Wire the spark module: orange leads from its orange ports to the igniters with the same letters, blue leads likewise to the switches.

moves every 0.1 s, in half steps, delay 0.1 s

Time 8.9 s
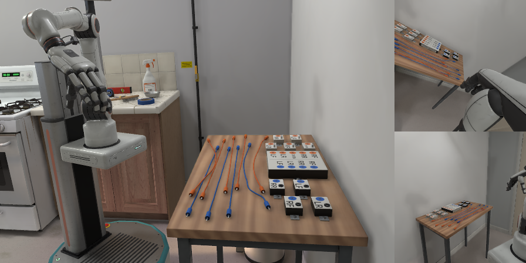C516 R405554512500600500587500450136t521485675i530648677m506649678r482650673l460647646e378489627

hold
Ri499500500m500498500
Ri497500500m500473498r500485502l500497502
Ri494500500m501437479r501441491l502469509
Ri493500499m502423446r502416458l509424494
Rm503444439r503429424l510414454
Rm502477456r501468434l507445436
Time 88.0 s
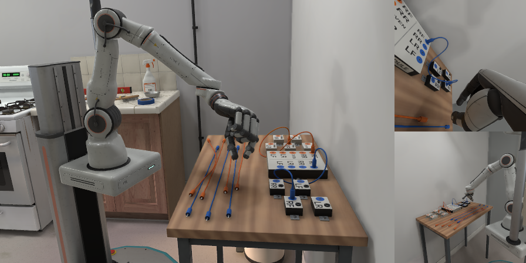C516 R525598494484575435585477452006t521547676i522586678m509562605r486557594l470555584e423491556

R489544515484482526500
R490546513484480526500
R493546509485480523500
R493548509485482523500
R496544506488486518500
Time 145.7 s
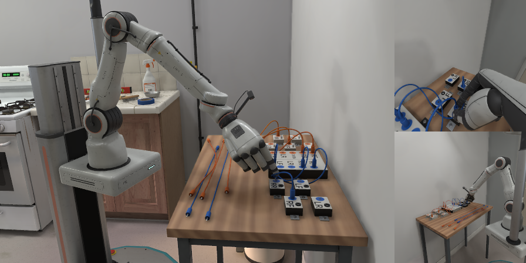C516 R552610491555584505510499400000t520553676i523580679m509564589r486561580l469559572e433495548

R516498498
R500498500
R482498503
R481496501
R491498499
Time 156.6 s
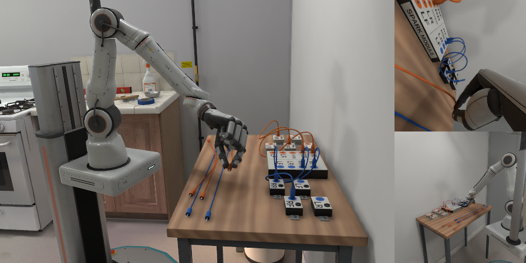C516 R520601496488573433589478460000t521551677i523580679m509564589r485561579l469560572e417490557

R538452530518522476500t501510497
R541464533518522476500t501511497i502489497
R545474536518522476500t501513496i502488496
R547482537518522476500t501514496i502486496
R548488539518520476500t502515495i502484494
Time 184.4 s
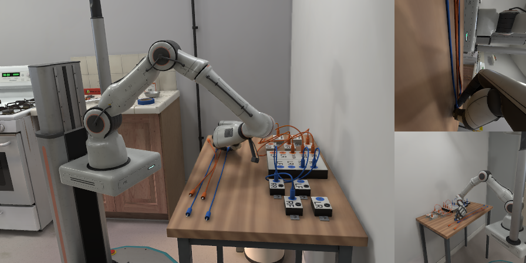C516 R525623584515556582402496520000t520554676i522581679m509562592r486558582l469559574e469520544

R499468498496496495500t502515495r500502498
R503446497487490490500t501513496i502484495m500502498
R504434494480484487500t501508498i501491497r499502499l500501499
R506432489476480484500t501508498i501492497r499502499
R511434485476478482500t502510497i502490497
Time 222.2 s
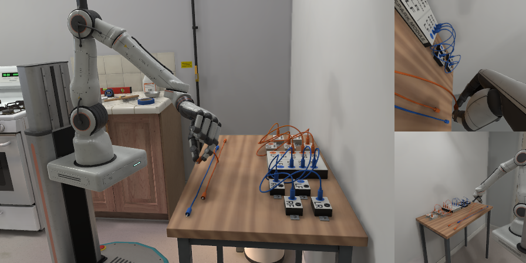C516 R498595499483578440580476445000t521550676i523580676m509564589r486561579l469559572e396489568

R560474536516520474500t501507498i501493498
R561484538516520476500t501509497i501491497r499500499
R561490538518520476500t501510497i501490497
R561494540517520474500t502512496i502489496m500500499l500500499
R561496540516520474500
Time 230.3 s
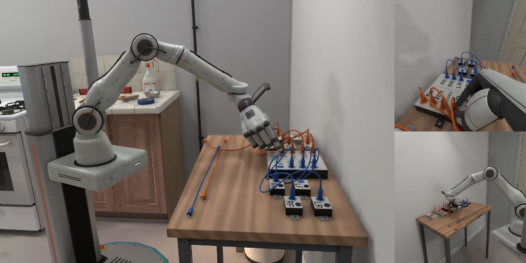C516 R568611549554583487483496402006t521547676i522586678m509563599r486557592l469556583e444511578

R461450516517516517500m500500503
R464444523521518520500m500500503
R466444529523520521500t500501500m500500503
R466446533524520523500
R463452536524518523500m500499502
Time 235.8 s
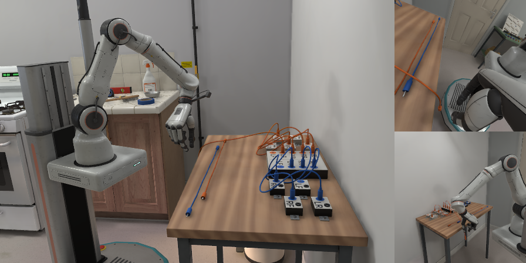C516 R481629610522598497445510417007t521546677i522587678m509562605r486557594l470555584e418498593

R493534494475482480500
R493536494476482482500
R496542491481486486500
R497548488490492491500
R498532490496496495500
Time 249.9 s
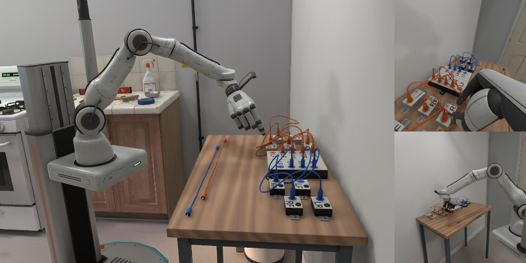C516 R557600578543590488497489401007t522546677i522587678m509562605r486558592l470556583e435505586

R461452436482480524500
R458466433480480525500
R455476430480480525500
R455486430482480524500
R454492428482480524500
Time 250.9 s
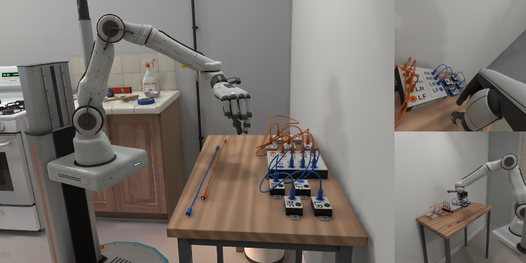C516 R532590539505594466547468418007t522546677i522587678m509562605r486557594l470556584e415493573

R452500429480480525500
R452500429482478524500
R452500429481480523500
R449502426481480523500
R451504427482480524500
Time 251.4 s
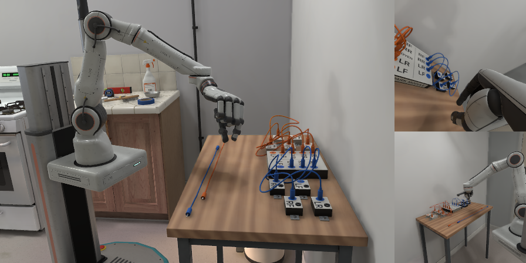C516 R518591518492586450570469436007t522546677i522587678m509562605r486557594l470556584e406491569

R452510429482480524500
R453518431480478525500
R454528432480478525500
R454538434482480524500
R457550442481480523500
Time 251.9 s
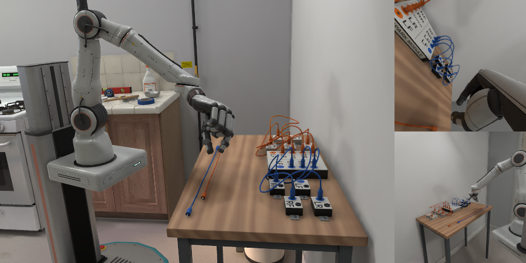C516 R505595498484573433588480457007t522546677i522587678m509562605r486557594l470556584e402490566

R462560448481480523500
R470568458481480523500
R476570467483482522500
R484560481489486515500
R493544492494492507500
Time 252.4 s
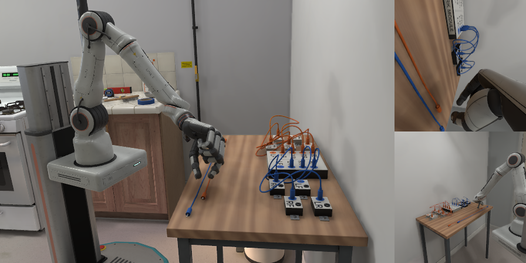C516 R496612485483558420597495476007t522546677i522587678m509562605r486557594l470556584e412493561

R498524501
R498506501500500500500
R498498501
hold
hold
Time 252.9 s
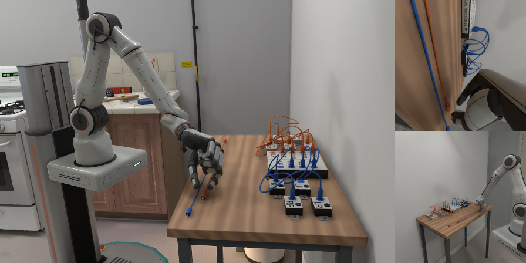C516 R496616485484556419597496478007t522546677i522587678m509562605r486557594l470556584e415494560

hold
R503510497501502502500i501500500
R507522495
R506526498
R502524499i499500500
R498518501
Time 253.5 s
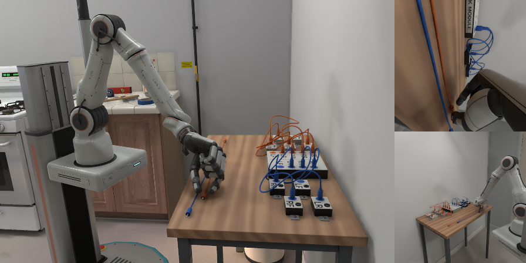C516 R497621484482556419597497477007t522546677i523587678m509562606r486557594l470556584e420496559

R497512499
R497506499
hold
R497502499500500500500t502500500
Rt503500500
Rt502504500i500496500
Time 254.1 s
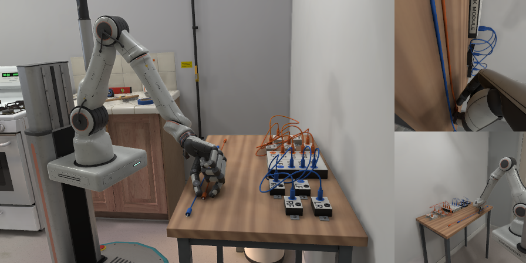C516 R497623484483556419597497477007t520546677i522587678m509562606r486557594l470556584e422497558

R496504500t502506500i501494500
Ri501494500
Rt502506500i501492500
Rt501506500i501491499
Rt501506500i501490499
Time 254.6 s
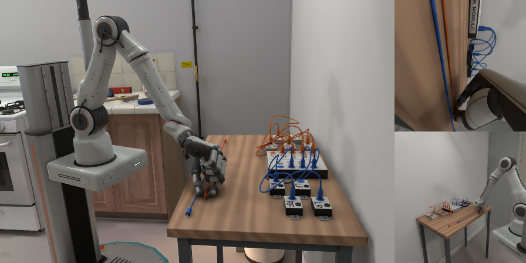C516 R497623484483556419597496477000t520552677i522583680m509562606r486557594l470556584e422497558

R495506498t502505498i502490497
Rt503512495i503483494m500500496r500501496l501500497
Rt503520493i504477491m500499495r500500496
Rt503521493i504476491r500500496l501501496
Ri504475491m500500495r499500496l501501496
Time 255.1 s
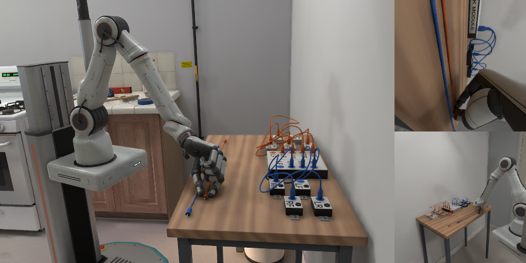C516 R498623484483556419597496477000t520554676i522581680m509561601r486557590l470556581e422497558

R494494500503502501500t503518494i504477492m500500495r499500496
R494478500t503517494i504478492r500501496l500501497
R501454502506508493500t502514495i503482493m500500496r500501496l500501497
R506434504512514482500t502512496i503484494m500500496r500501496l500501497
R513424510516518476500t502511497i502487496m500500496r500501496l500501497
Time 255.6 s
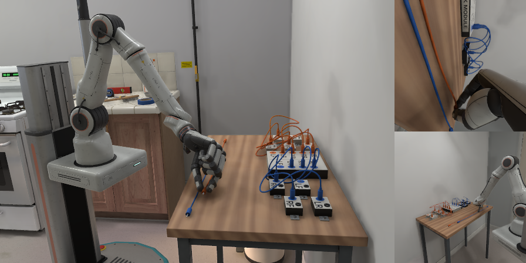C516 R498614485482561422595492471000t520552677i523579679m509562594r486558584l470558576e414494561

R515426516518522476500t501508498i501491498m500500496r500501496l500501497
R522430522518522476500t501510497i501490497m500501497
R525434525518520476500m500502498r499502498
R531438529517522474500m500502498
R535448533517522474500t502512497i502488496r499502499
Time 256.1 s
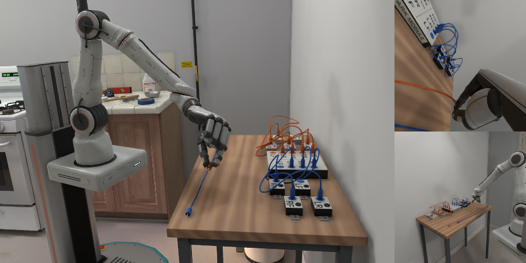C516 R504597492485577438583476450000t520552677i523580679m509564590r486560580l469559573e403490565

R540460540516520476500t502510498i502490497
R543470543516520476500t502511497i502488496
R546482546518520476500t502513496i502487496
R547488548518522476500t501515495i502485495
R545492547516520476500t502516495i503484495
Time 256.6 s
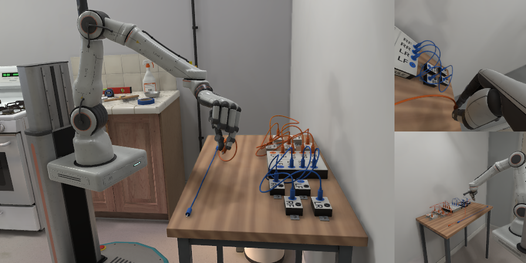C516 R518590505494588454564468430000t521553677i523580679m509564589r485561580l469559573e407491567

R547496548517520474500t502517494i503482493
R546498546517520474500
R545498547518520476500t502516495
R545496549518520476500i503483494
R545496549517520474500
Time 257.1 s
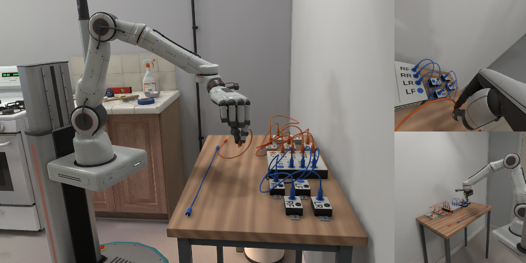C516 R532590519509594468541468415000t521553677i523580679m509564589r485561580l469559573e415493569

R545498547517520474500
R543500548518520476500
R543500549518520476500
R545502549518520476500
R545506547517518474500
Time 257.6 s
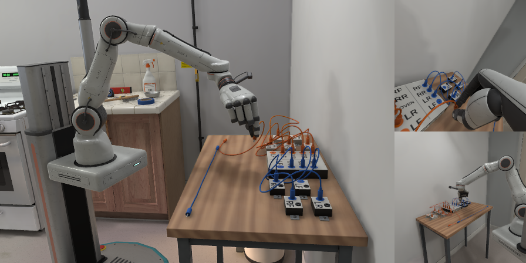C516 R546590533527594480515476404000t521553677i523580679m509564589r485561580l469559573e424497572

R543512548517520474500
R540520546517520474500
R539528545520520475500
R533538539520518475500
R528548532517518474500
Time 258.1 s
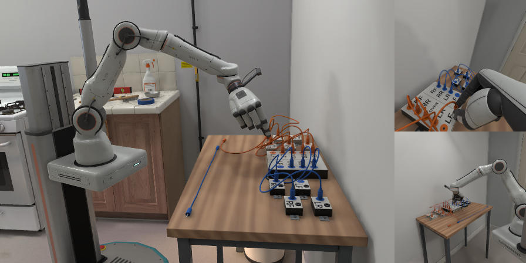C516 R559597546546588489492491401000t521553677i523580679m509564589r485561580l469559573e434503575

R515550522513514480500
R506544510508510488500
R498526501504504494500
R496510500t502514495i502485495
Rt502513496i502487496
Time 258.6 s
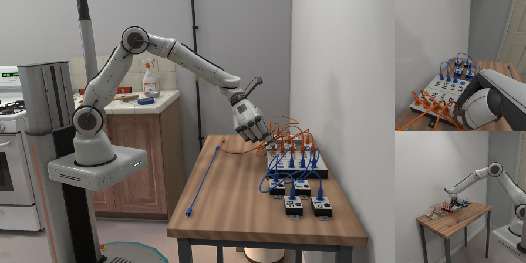C516 R562607549555583490483499401000t521553677i523580679m509564589r485561580l469559573e438506577

R497496499t501509498i501491498
hold
Rm500500501
Ri502490497r500500501
hold
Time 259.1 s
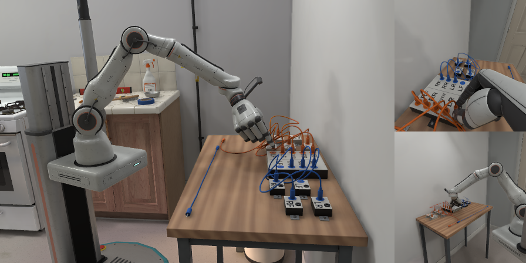C516 R562607549555583490483499401000t520552677i522580680m509564590r485561580l469559573e438506577

hold
R497498499
R497500499502500499500t502511496i501489496r500501499
R496506500504500499500m500500499
R496508500504500499500
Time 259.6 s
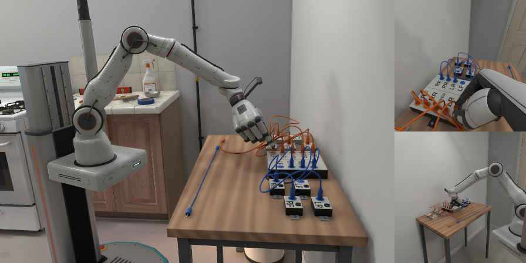C516 R562608549555583491483501401000t521552677i523580679m509564590r486561580l469559573e438506577

R497510499
R497508499t501510497i502488496
R497506499
R496506500t501511497i502487496
R496512500t502513496i503486495
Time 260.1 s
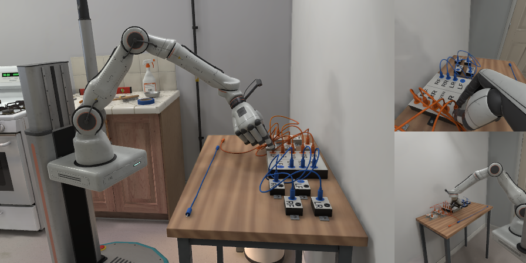C516 R562610549556583492483502401000t521552677i523579679m509564589r486561580l469559573e439506576

R496514500t502515496i503484495
Rt502517495i503482494
Rt501519494i502480493
Rt501520493i503478492
hold
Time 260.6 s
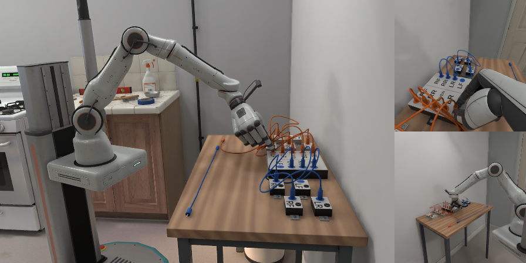C516 R562610549556583492483502401000t522552677i523579679m509564589r486561580l469559573e439506576

Rt502524492i505475490
R497510499t503532487i506467485
R497510499t503533487i505466484
R497512499
R496516500
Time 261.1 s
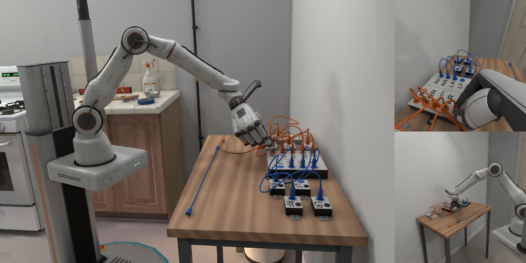C516 R562610549556582492483502401000t522553677i524578679m509564589r486561580l469559573e439506577

R496518500
R497520499
R497524499
R497526499
R497528499
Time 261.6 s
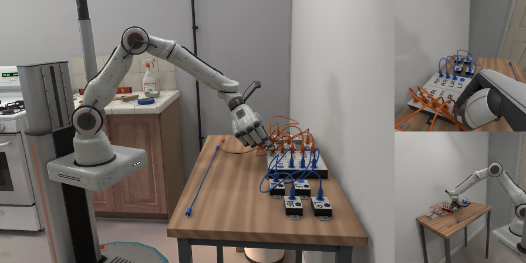C516 R561612549556582492483502401000t522553677i523578679m509564589r486561580l469559573e440507577

R496522500
R496524500
hold
R498514501
R498504501
R498504501501502502500
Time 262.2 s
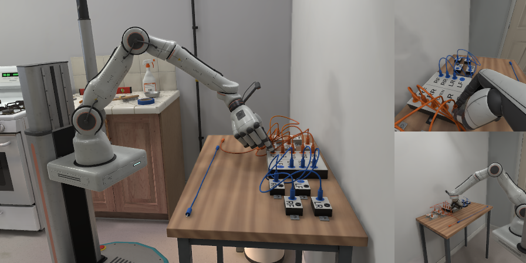C516 R561612549556582492483502401000t522553677i524578679m509564589r486561580l469559573e439507577

hold
hold
R497504499t503530488i505470486m500500501r499500500
R497502499t501516494i502485493m500500503r500498505l500500504
R497500499t500500499i499502498m500499508r500495508l501497510
R496498500t499494500i498508499m500498509r500498507l501498507
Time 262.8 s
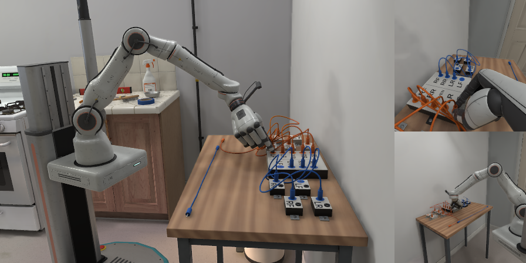C516 R562612549556583492483502402000t522552676i523580678m509564593r486558585l469558577e440507577

R486488501t500493500i499508500m500499507r500499504
R475476503t499494501i499507501r500500503l500500502
R467456504t500498500i500503500m500500503r500500503
R463442504i500500501m500500503r500500503l500500502
R469422504m500500503r500500503l501500502
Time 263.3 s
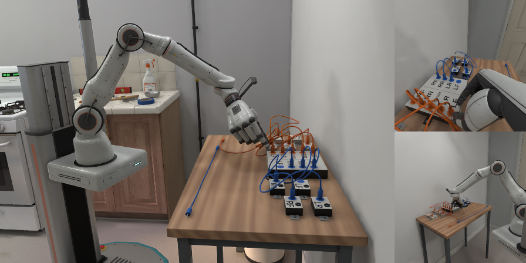C516 R555603550556582492483502402008t521546677i522587678m509562602r486557591l469556583e432501576

R473412502i500499500m499500503r500500503
R467418503l501499501
R459434506m500499502
R470462506
hold
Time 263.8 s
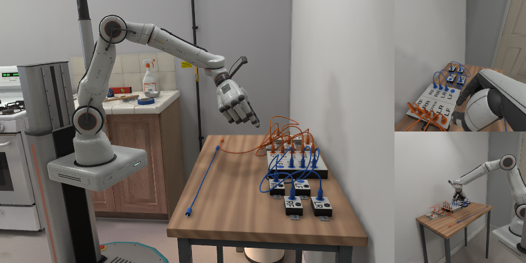C516 R547585552556582492483502402006t521546676i522586678m509562605r486557594l470556584e418495575

hold
hold
hold
hold
B503501500
B511504500
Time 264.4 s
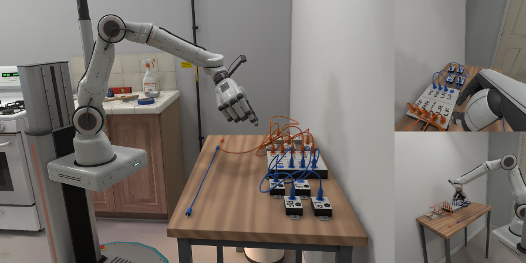C516 R547585552556583492482502402006t521546676i522586678m509562605r486557594l470556584e419495575

B518506500
B515505500
hold
hold
hold
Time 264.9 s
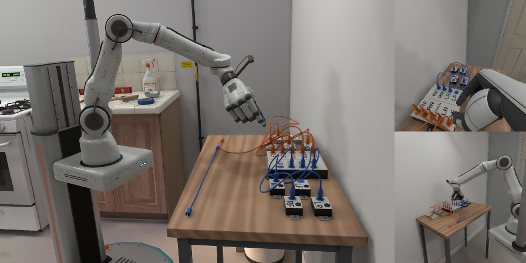C516 R553586550555583492482502402006t521546676i522586678m509562605r486557594l470556584e424495574

hold
hold
hold
hold
R495482504503502501500
